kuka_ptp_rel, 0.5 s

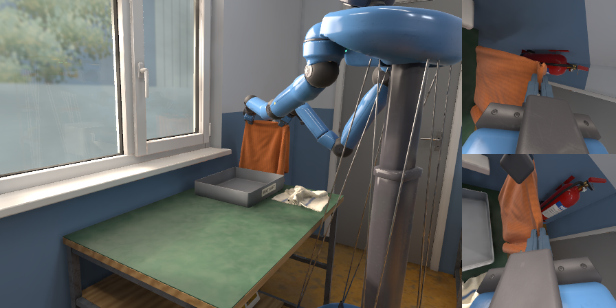R joints -15 20 115 -28 -86 -30, 647 -175 358, 77 -29 -57, 23 -71 67, 5. L joints -18 60 40 25 -49 41, 838 -110 356, 62 -54 -56, 19 -59 78, 8. Torso joints 750. Base. Camera -673 1166 546, 79 -59 -20, -59 -80 2

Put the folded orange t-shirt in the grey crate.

R: PTP_REL {A1 -6.40, A2 -2.31, A3 -0.53, A4 -0.73, A5 -1.52, A6 8.33}
R: GRIP(0.0)
L: PTP_REL {A1 3.61, A2 -8.48, A3 13.75, A4 -1.69, A5 -8.72, A6 -0.62}
L: GRIP(4.0)
